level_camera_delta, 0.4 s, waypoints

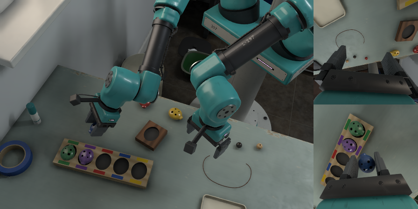R -158 878 554, -47 86 -22, -41 1 91, 43. L 172 804 471, 0 100 0, -66 0 75, 94. Camera 963, 3 81 59, 100 -4 0

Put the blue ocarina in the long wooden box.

R559502426499449502492
